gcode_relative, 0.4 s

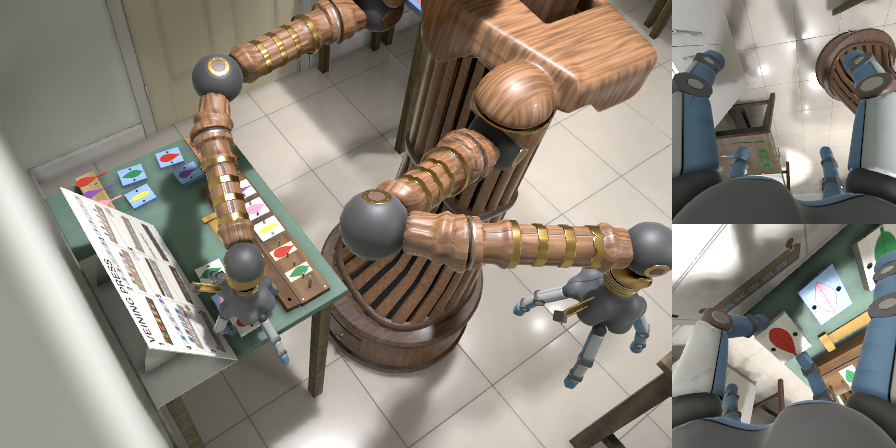R 650 190 49, 1 -7 -100, -97 -23 0, 65, tips 0 -43 178, 137 0 165, 0 42 179, -137 0 164. L 148 627 345, 0 0 -100, 68 -74 0, 195, tips 0 110 179, 110 0 179, 0 -110 179, -110 0 179. Camera 831 803 1383, -31 -47 -83, -88 48 6

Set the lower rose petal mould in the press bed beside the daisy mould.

T1 G91 G1 X-63.9 Y-56.4 Z22.9 A0.0 B0.0 C0.0 S50.6
T2 G91 G1 X0.0 Y-0.4 Z0.2
